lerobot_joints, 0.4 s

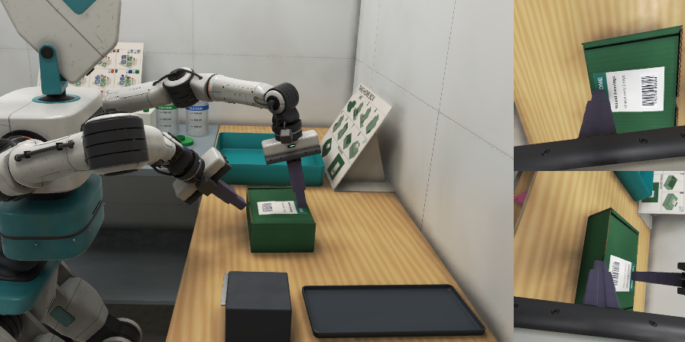R joints 117 38 -115 131 -132 48 15, 481 -23 86, 63 44 -64, 72 0 70, 0. L joints 108 -10 -112 35 -68 81 -47, 631 -22 90, 23 0 -97, -97 0 -23, 0. Torso joints 238. Camera 431 -1148 564, 7 94 -33, 100 -7 3
{"right_j1.pos": 116.6, "right_j2.pos": 38.3, "right_j3.pos": -115.4, "right_j4.pos": 130.9, "right_j5.pos": -132.2, "right_j6.pos": 48.2, "right_j7.pos": 14.7, "right_grip.pos": 0, "left_j1.pos": 108.0, "left_j2.pos": -10.4, "left_j3.pos": -112.4, "left_j4.pos": 35.4, "left_j5.pos": -68.1, "left_j6.pos": 80.7, "left_j7.pos": -46.9, "left_grip.pos": 0, "t1.pos": 237.7}

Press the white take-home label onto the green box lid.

{"right_j1.pos": 112.0, "right_j2.pos": 37.0, "right_j3.pos": -116.1, "right_j4.pos": 128.8, "right_j5.pos": -137.3, "right_j6.pos": 48.0, "right_j7.pos": 15.9, "right_grip.pos": 0, "left_j1.pos": 108.4, "left_j2.pos": -8.8, "left_j3.pos": -111.8, "left_j4.pos": 39.0, "left_j5.pos": -67.3, "left_j6.pos": 81.4, "left_j7.pos": -45.2, "left_grip.pos": 0, "t1.pos": 237.5}
